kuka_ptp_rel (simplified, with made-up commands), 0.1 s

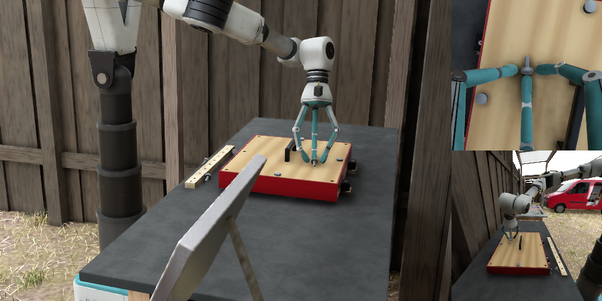R joints 78 7 -108 73 72 -86 -91, 634 -44 71, 8 -35 -93, -95 26 -18, 18, tips 0 -22 200, 19 11 199, -2 1 198. Torso joints 485. Base. Camera 883 -1418 521, -33 90 -30, 94 34 0

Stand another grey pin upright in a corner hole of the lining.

GRIP(12.7)
SET_thumb({thumb_x 0.0, thumb_y 6.4, thumb_z 0.0})
SET_index({index_x -4.5, index_y -2.5, index_z 0.0})
